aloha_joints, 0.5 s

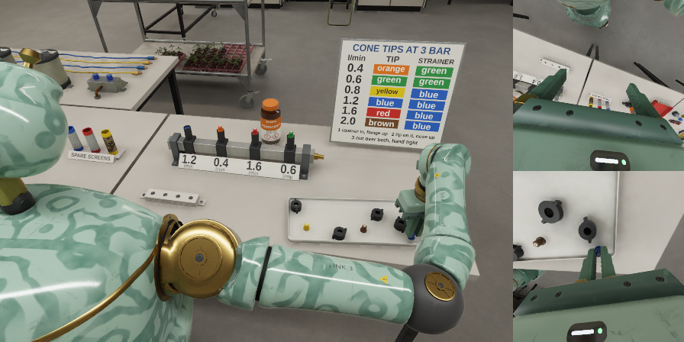R joints 134 103 -118 85 -137 117 -65, 316 -662 36, 0 1 -100, 15 -99 -1, 10. L joints 156 41 -89 111 -87 137 -153, 291 165 372, 1 0 -100, 0 100 0, 110. Torso joints 282. Base. Camera -195 -344 674, 75 6 -66, 5 -100 -4
[2.722, 0.716, -1.555, 1.930, -1.527, 2.397, -2.672, 1.00, 2.343, 1.806, -2.051, 1.480, -2.392, 2.046, -1.133, 0.09, 0.282, 0.000, 0.000, 0.000]

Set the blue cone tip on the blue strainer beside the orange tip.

[2.722, 0.717, -1.556, 1.930, -1.528, 2.398, -2.674, 1.00, 2.210, 1.731, -1.729, 1.550, -2.541, 2.382, -1.277, 0.07, 0.282, 0.000, 0.000, 0.000]
